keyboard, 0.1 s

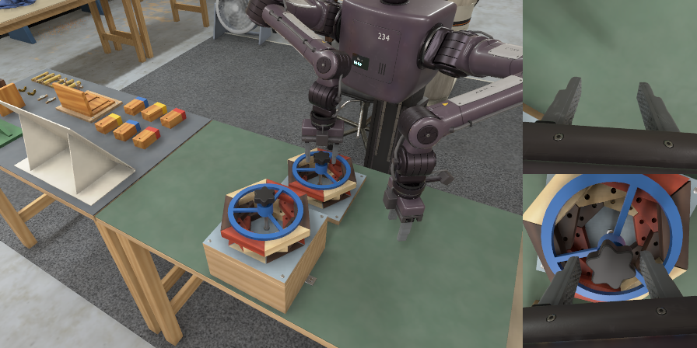R 135 695 862, 0 100 1, 99 0 -15, 63. L 298 730 626, 0 100 0, 5 0 -100, 60. Base. Camera 822, -4 65 76, 100 5 0

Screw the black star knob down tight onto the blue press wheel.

R> z4
